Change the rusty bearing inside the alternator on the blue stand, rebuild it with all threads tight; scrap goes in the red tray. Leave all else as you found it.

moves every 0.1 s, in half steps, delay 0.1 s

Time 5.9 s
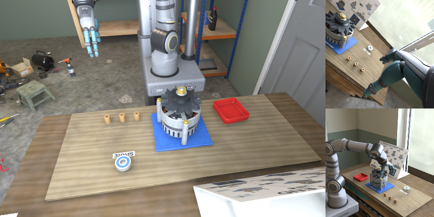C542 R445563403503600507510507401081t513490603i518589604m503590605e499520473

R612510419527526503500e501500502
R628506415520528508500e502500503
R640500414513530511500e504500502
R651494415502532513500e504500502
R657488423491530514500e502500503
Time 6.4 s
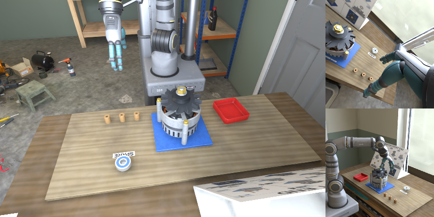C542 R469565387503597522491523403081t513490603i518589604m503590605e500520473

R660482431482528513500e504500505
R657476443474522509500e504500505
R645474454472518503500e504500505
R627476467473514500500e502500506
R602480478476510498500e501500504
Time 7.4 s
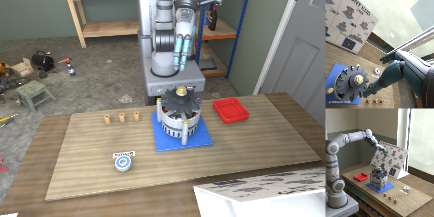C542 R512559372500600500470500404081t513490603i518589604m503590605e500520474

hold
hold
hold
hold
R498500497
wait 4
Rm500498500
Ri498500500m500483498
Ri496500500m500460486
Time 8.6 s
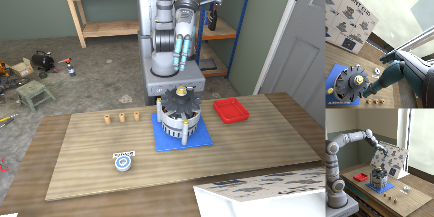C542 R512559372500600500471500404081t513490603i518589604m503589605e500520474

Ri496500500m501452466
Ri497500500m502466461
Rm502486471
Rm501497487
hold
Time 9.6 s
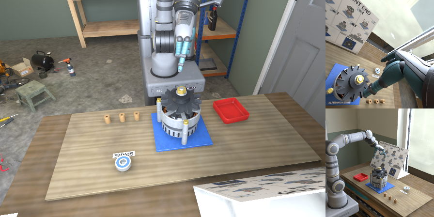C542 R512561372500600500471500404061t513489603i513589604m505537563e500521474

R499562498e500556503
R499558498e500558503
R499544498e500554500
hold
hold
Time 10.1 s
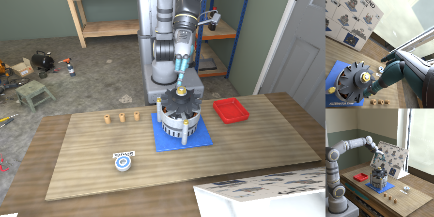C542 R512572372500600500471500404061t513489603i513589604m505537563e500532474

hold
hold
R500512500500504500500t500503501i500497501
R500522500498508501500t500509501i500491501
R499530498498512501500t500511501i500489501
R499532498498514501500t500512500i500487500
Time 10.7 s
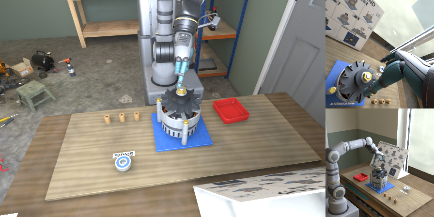C542 R512573372500600500469500405056t513493604i513585605m505537563e501534474

R497534500500512500500t500511500i500488500
R497534500t500512500i500487500
R499532498500504500500t500504500i500496500
R499530498t501515499i501487499m500500498
R499526498t500501500i500498500m500500499
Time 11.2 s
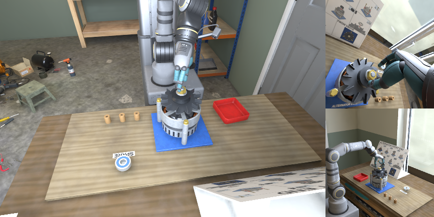C542 R511580372500600500462500407030t513510605i513567605m505537563e501534474

R499522498t500503500i500497500
R499516498t500507499i500492499
Rt502526493i503474492m500500498
Rt500503500i500498500m500500501
Rt499494501i498509501
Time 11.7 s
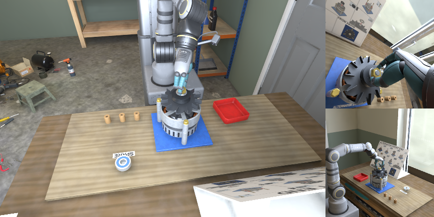C542 R512584372499600500462499407011t513522603i514554604m505537561e501534474

R500500500t499492501i498511501
hold
Rt500505500i500497500
Ri500496500
Ri500496500
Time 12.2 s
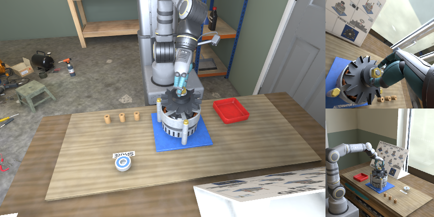C542 R512584372500600500462499407022t512516604i513563605m505537562e501534474

Rt500505500i500496500
Rt500504500i500496500
Rt500499500i500496500
Ri500496500
Ri500496500
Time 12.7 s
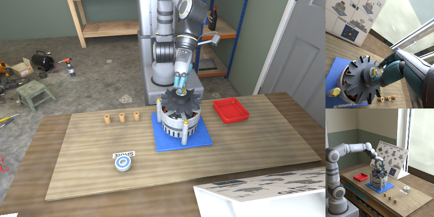C542 R512584372500600500462499407013t513521605i513556605m505537562e501534474

Rt501507499i501495499
Rt501517495i502486495m500500498
Rt503526491i504478491m500500497
Rt503526490i504476490
Rt502526490m500500497
Ri502476489m500500497
R499500498500492500500
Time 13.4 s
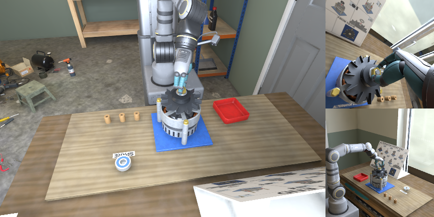C542 R512584372499600500462499408009t513524604i513554605m506537559e501534474

R497498500500478500500t503526490m500500497
R499498498502454499500
R499498498502430499500
R499498498502410499500m500500498
R502500499499392498500
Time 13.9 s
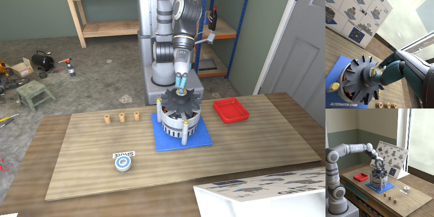C542 R511584372500600501481501402009t515524604i513554605m506537555e500534475

R503500498499382498500t497525490i505476490m500500498
R504500499499376498500t494524490m500501498
R504498499497394500500
R504498499497428500500t493524490
hold
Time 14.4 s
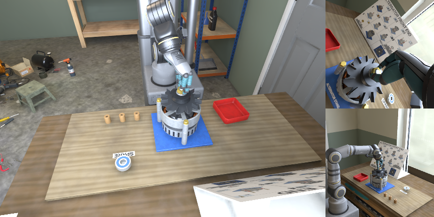C542 R511584372500600501554501416009t516525604i512555605m506538553e497534470

hold
hold
hold
R499500498
hold
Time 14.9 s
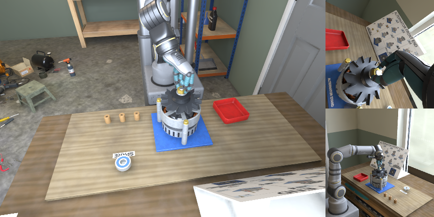C542 R512584373500600500567500425010t512523604i513554605m506538552e497534468

hold
hold
R499500498500500500500
hold
hold
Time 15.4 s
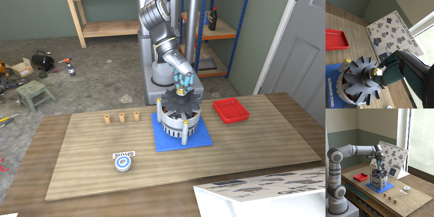C542 R512584373500600499567499425010t512524604i513554605m506538552e497534468

hold
Rt502525490i504477490
Rt501512497i502489497
R499498496t500499500i499500500
Ri498501500
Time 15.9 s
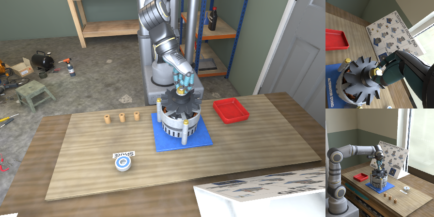C542 R512584373501600499567499425010t511524604i515554605m506538552e497534468

Rt501499500i499502500
Rt501499500i500502500
R499500498t500498500i499503500
Rt500492499i499509500m500499504
Rt501492499i500508500m500499505
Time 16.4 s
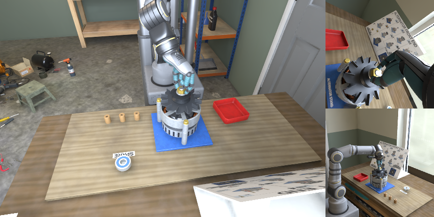C542 R512584372500600499567499425016t512519605i513558605m506538552e497534468

Rt501495500m500500505
Rm500500505
Rm500500505
hold
Rt500501500
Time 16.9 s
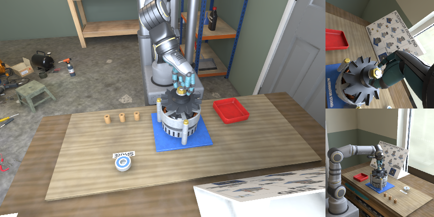C542 R512584372500600499567499425025t512513604i513565605m506537561e497534468

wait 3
R498502514
R497502537
R490502551
R479500552
R467500536
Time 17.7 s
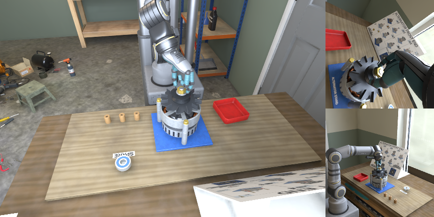C542 R511584377500600499567499425025t512513604i513566605m506537562e496534472

R455500516
R454500491
R459500468i499497500
R479500454i498499500
R504502450i497504500
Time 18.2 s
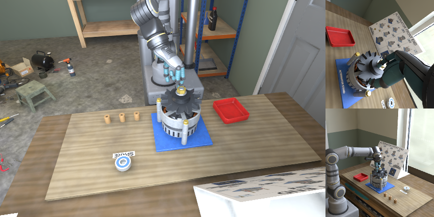C542 R505584380500600499567499426023t512514604i514561605m506537562e495534475

R528502460i497507501
R545502480i498510501
R550502504i499511501
R543502528i500509500
R519500540i501502500
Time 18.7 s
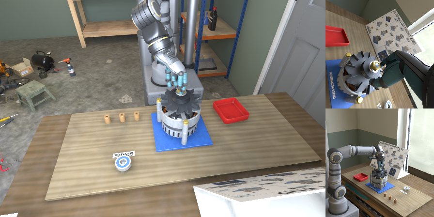C542 R508584374500600499566499425026t512514604i511568605m506537562e497534470

R494498544
R472498530i501496500
R456500514i501494500
R454500491i500491500
R461500469i499491499
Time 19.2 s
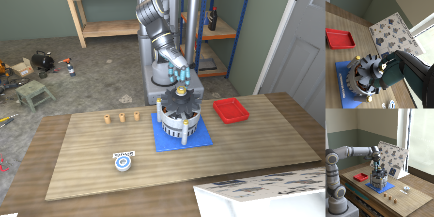C542 R508584381500600499567499426028t512514604i514571606m506537562e495534477

R476500453
R502502449i498502500
R526502461i498506501
R544502478i498509501
R548502502i499513502
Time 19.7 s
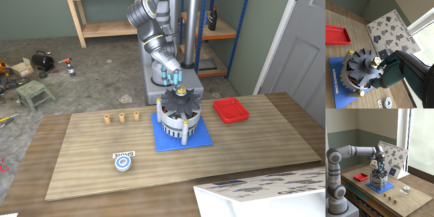C542 R504584375500600499566499425019t512514604i513555604m506537562e496534470

R546502526i499513501
R529502543i500507500
R497498547i501500500
R472498533i501498500
R458498513i501495500
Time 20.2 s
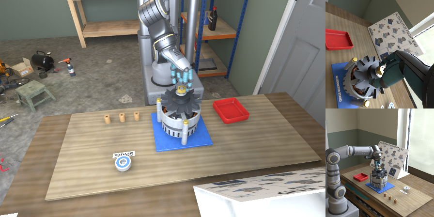C542 R510584379500600499567499425028t512514604i511571605m506537562e496534475

R454500491i501492500
R459500468i499491500
R476500453i497494500
R501502447
R528502460i498505500
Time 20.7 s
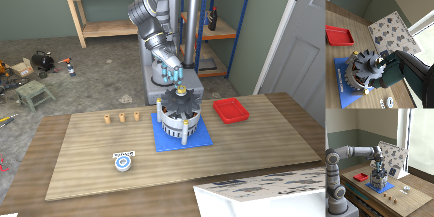C542 R503583379500600499567499426021t512514604i514558605m506537562e495534473

R544502478i498509501
R550502504i499512501
R546502526i499513501
R529500543i501506500
R496498545
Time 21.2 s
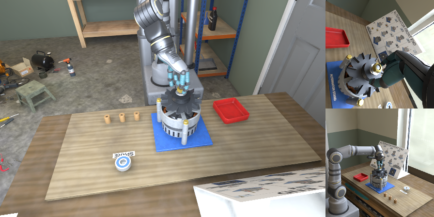C542 R510584375500600500566500425027t512514604i511570605m506537562e496534471

R472498533i501497500
R458500513i501495500
R456500490i500492500
R459500468i499492500
R476500453i497494499
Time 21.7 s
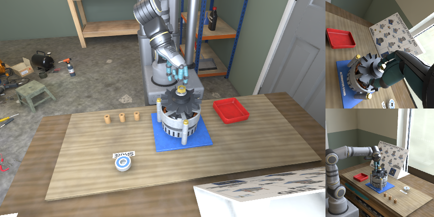C542 R507583382500600499567499426026t512514604i516568606m506537562e495534476

R501502447
R528502460i498505500
R545502480i498509501
R550504504i498512502
R546502526i499512501
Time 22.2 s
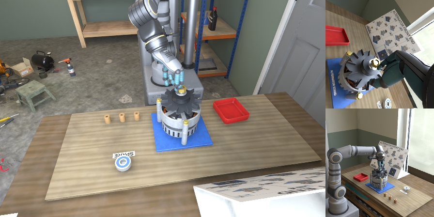C542 R505583374500600499566499425020t512514604i512557604m506537562e496534469

R526500543i500505500
R496498545i501500500
R472498533i501498500
R458500513i501496500
R454500491i501493500
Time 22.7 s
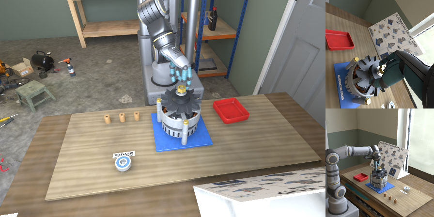C542 R510583381500600499567499425029t512514604i512573605m506537562e495534476

R459500468i499492500
R475500452i497493500
R497502445i496500500
R527504458i497506501
R545504480i498509501
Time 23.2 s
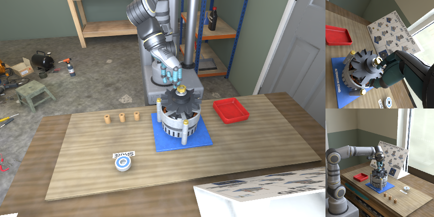C542 R503583377500600499567499426020t512514604i514556604m506537562e496534471

R549502489i499510501
R545498490i500506500
R526496488i501501500
R512498486i501499500
Ri501497500
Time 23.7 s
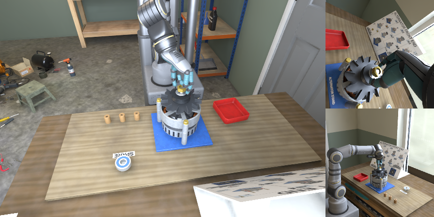C542 R511583373500600500567500425026t512514604i512568606m506537562e497534469

hold
hold
Ri500498500
Rt500505500i500494500
hold
Ri500494500
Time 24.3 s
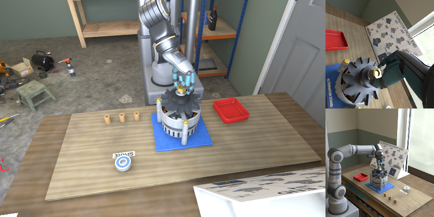C542 R512583372500600499567499425021t512516604i512562606m506537562e497534468

Rt500504500i500493500
Rt500504500i500493500
Rt500504500i500493500
Rt500504500i501493500
Rt500504499i501494498
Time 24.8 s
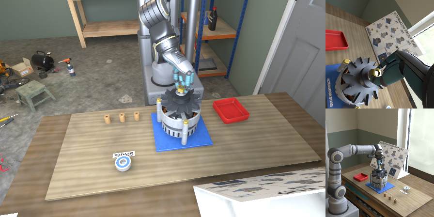C542 R512583372500600499567499425013t513520605i512554606m506537562e497534468

Rt501509498i502490496m500500498
Rt501514496i502486494m500500497
R500498500500496500500i502487495
R499498498500486500500t501515496i502486496m500500497
R499498498503458500500
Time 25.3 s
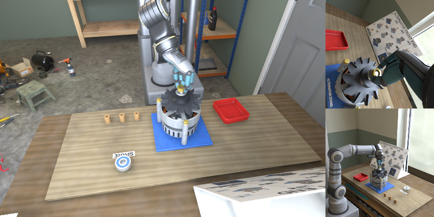C542 R512583372500600499567499426011t512521604i513552605m506537559e497534468

R499498498503420500500m500500497
R500498500500388500500
R499500498499370498500
R500500500499368498500t502514497m500500498
R500500500502374499500
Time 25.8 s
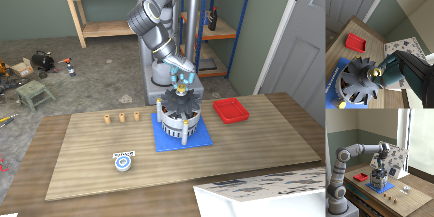C542 R512582372499600500598501479011t512521604i513553606m506537556e500536454

R498498501502402499500
R497494500502440499500t501514496m500500498
hold
hold
hold
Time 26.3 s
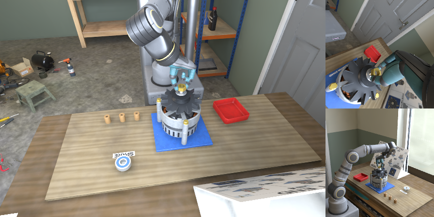C542 R512582372500600500595500531011t513522604i513553606m506537553e501543438

hold
R502478499500502500500
R505462494500510500500
R523462481500532500500
R543478467500558500500
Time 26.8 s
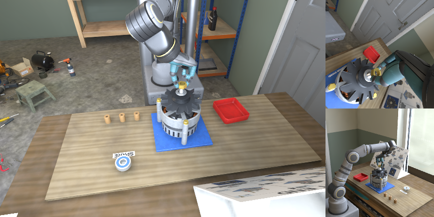C542 R512578372500600500596500529011t513521604i513553606m506537553e501543437

R562504453500584500500
R573524444500602500500
R579542438499610498500
R580554437499614498500
R577568439497610500500
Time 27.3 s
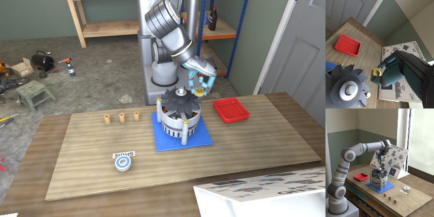C542 R525581362499600501595501469011t513521604i513553606m506537553e503540444

R575582443497606500500
R570596447497598500500
R567604449497592500500e555510497
R562610450496588501500
R560612454496584501500
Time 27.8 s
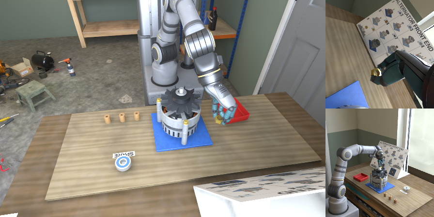C542 R540599351500600502552502415011t513521604i513553606m506537553e510539448

R549608462496570501500
R536602471496552501500
R520586483497530500500
R509568491
R502550496
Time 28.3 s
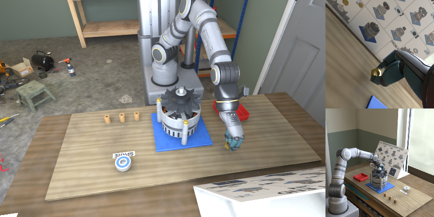C542 R548619344500600500515500401011t513521604i513553606m506537553e525546443

R499536498
hold
R498510501
hold
hold
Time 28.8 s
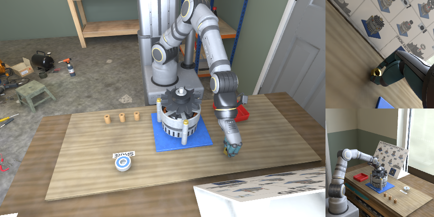C542 R548625344500600500513500401011t513522604i513553606m506537553e527548441

hold
Rt500507499i501492498
Rt500499500i500499500
Ri500501500
R499502498t500499500i500502500
Rt500499500i500503500
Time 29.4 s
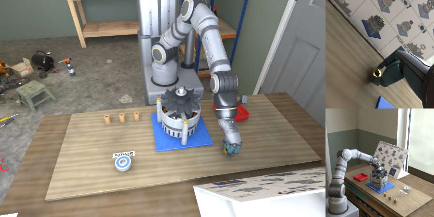C542 R548625344500600500514500401014t513519605i513553606m506537553e527548441

Rt500498500i500504500
Rt500492500i500513500m500500503
Rt500490499i500516499
Rt500494500i500516499m499500505
Rt500499500i500511499m499500505
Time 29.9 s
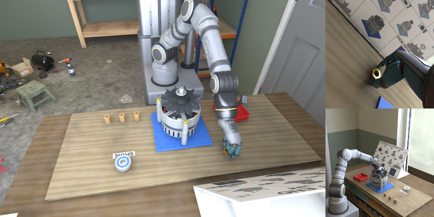C542 R548625344500600500514500401027t512511604i513564605m506537555e527548441

Rt500503500m500500505
Rt500507499i500496500m500500504
Rt501513499i501487500m500500501
Rt501516498i501482499m500500497
Rm500500497
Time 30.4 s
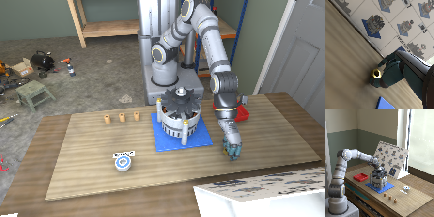C542 R548625344500600500514500401020t513518604i513564605m505537561e527548441

Rt500504499i500493499m500500497
Rt499488501i499509501m500500504
Rt499486501i499511501
Ri499512501m500500502
R500498500t500497501i499508501m500500501
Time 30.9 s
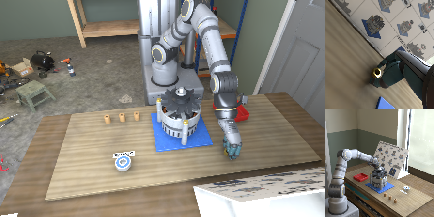C542 R548625344500600500514500401024t512514604i513564605m505537562e527548441

R500486500
R500466500
R494438502t500502500i500498500
R489410505500500503500i500496500
R477394516i501496499
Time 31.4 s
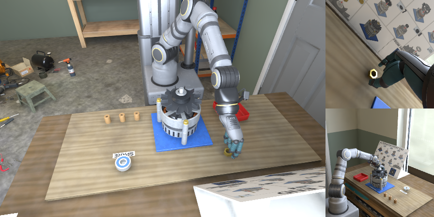C542 R548619344500600500514500401027t512513605i512569606m505537562e526547442

R462388530498500504500
R446390541499502506500i500499500
R438392547497502507500
R433394551497500507500
R430398553497500507500i500499500
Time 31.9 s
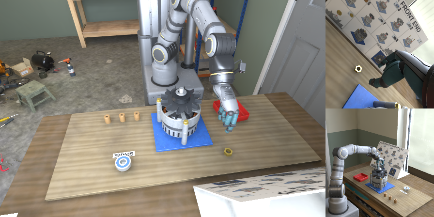C542 R540597351497600498513498401025t512514605i512566606m505537562e518540452

R423408558499500508500
R417418563497500510500
R410434567497500510500
R409450568497500510500
R417468563497500510500e390510553
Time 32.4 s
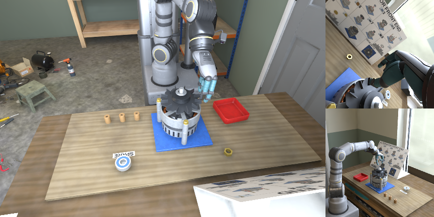C542 R524580363492600495514496401025t512514605i512565606m505537562e499534464

R431482552497500510500
R453492537
R472498520
hold
hold
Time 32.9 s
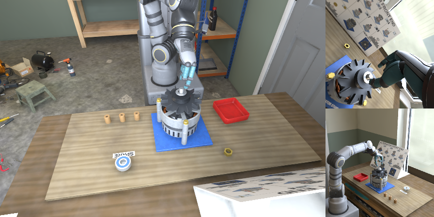C542 R513577372487599493514495401025t512514605i512565606m505537562e482536473

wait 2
Rt500499500i500501500m500500501
Rt500494501i502507501m499501510
Rt500486501i503513501m499509527
Rt501481499i504519499m499533539
Rt501485499i504514499m500550532
